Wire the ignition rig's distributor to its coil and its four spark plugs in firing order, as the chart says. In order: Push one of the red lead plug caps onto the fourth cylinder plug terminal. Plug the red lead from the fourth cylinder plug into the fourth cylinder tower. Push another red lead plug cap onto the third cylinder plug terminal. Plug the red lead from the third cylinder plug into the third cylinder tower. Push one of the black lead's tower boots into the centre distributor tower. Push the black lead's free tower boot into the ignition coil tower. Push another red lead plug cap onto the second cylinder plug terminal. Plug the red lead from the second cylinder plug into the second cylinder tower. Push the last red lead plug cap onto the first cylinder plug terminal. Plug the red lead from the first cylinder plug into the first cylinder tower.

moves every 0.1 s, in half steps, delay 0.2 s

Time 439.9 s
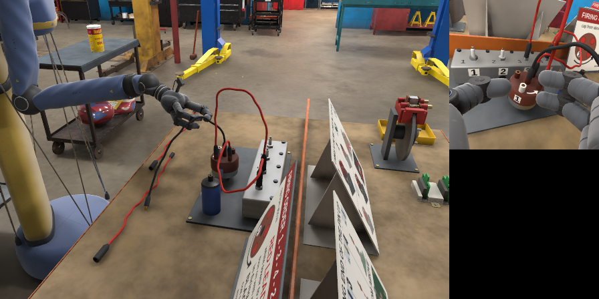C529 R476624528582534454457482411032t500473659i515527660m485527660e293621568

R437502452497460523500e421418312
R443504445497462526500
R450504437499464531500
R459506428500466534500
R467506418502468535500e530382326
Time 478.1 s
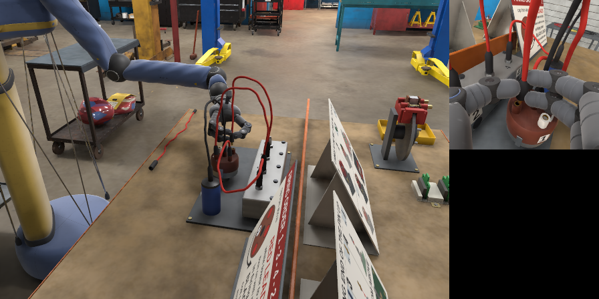C529 R503631516520524405403491477005t500484658i515512660m485512660e380604623

R499504493
R498504495
R498506495
R498506495
R496502498
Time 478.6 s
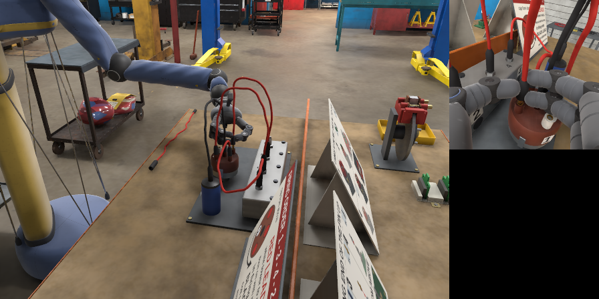C529 R504633514520524405403491478005t500484658i515512660m485512660e380604622

R496502503
hold
hold
hold
hold
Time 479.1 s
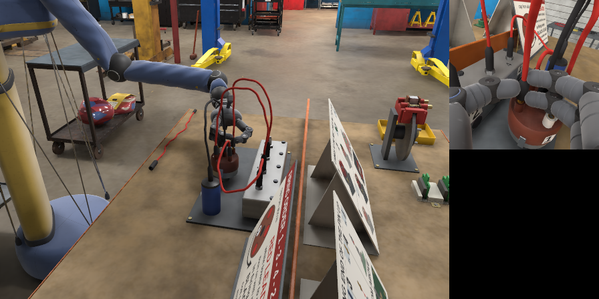C529 R504634514520524405403491478005t500484658i515512660m485512660e381604621

hold
R497504501
R496510503
R496512503
R497514501
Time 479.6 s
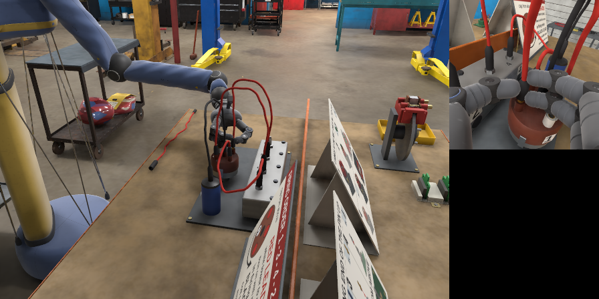C529 R504635514520524405403491478005t500484658i515512660m485512660e381604621

R496518503
R496518503
hold
hold
hold
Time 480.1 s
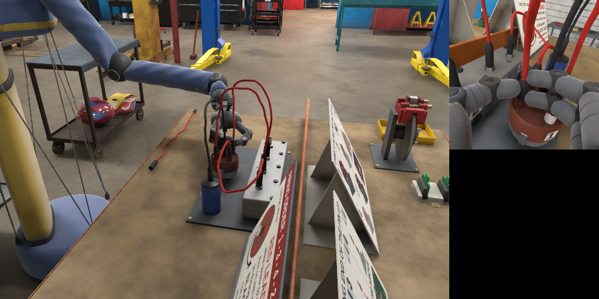C529 R504637514520524405403491478005t500484658i515512660m485512660e381603621

R497504501t500517490m500486492
R497496501t500512492i500490494m500490494
R497494501t500501498i500501498m500501498
R496492503t500492500i500511500m500510500
R496488503t500490501i500512500m500512500
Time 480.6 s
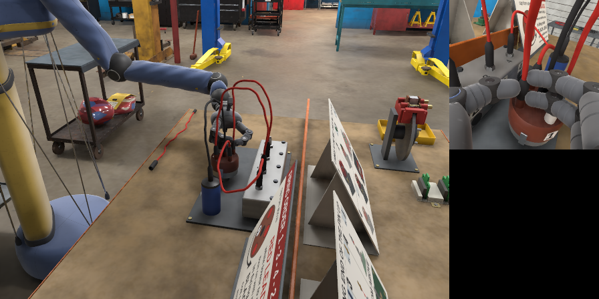C529 R504637514520525405403490477006t500484658i515513660m485513660e381604621

R496486503t500489502i500512501m500512501
R496486500t500495500i500505500m500506500
R496488500t500499500m500502500
R497492501i500499500
hold
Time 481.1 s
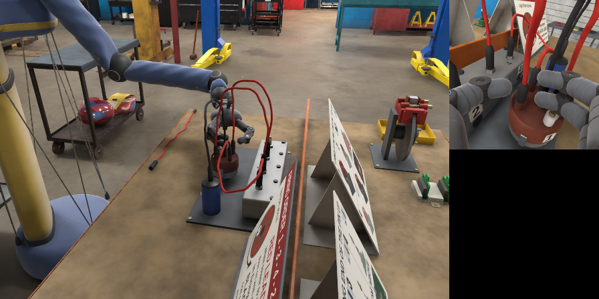C529 R504635514520524405403491477029t500473658i515525660m485525660e381604622

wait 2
R495494509
R492490519
R490484531
R489482542t500498500i500502500m500501500
R488480548496496503500
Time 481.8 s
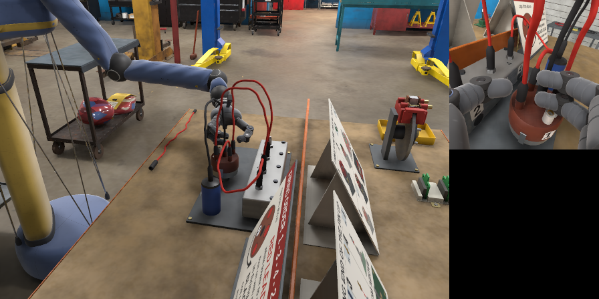C529 R503634517520524405403491478028t500474659i515524660m485525660e379604625

R487480550491492509500e474512511
R485484544484486517500m500501500e457524495
R486484538477478522500
R486486534472474526500
R486488531468472530500
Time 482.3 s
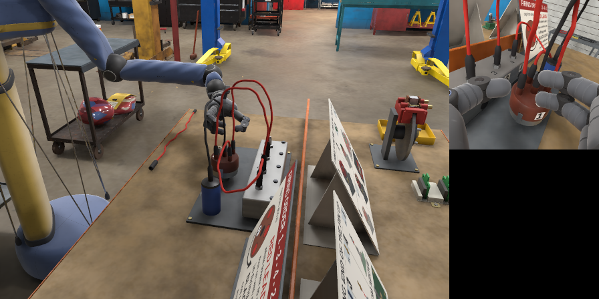C529 R500629529526519405407480470032t500472659i515526660m485526660e368609627

R486488531467470532500
R485488533469470533500
R486486534469470533500
R486486534469472533500
R484486534468472535500
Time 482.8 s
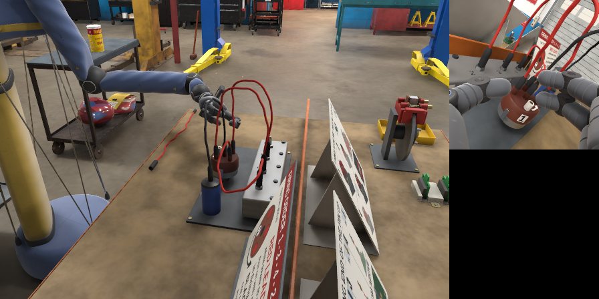C529 R497626539547504412428444459032t500472659i515526660m485526660e345619615

R482486533470472534500e425520424
R473492524472470535500
R463498510474470536500
R447508497478468536500
R437514486484466534500
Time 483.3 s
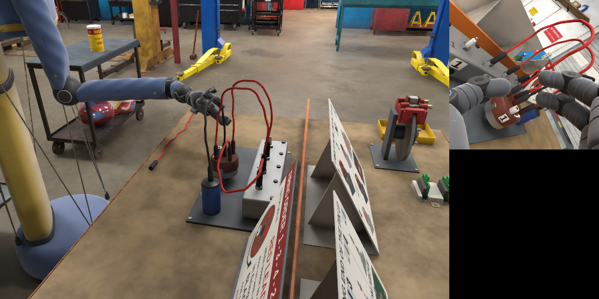C529 R493624548568502427464414464032t500472659i515526660m485526660e323624595

R425522478490464535500e374494421
R421522474496464537500e372486443
R413524471502466538500
R411524471506466540500
R412526469509470543500
